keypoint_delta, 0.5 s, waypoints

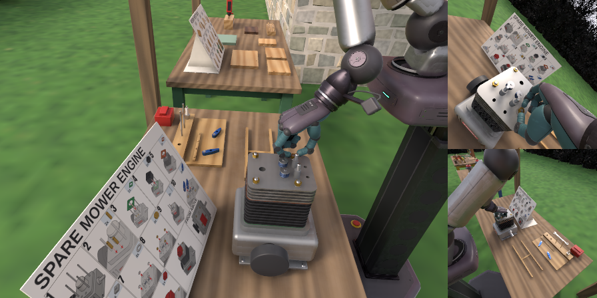R 169 410 538, 0 100 0, -98 0 -18, 4, tips 18 33 106, 18 61 108, 7 43 73, -9 39 64, -22 39 59. Base. Camera 628, 1 59 81, 100 -3 0

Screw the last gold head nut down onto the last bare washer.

R501500500493501487505501511t500506498i501491497m500500499r499501500l501500499 B500500500
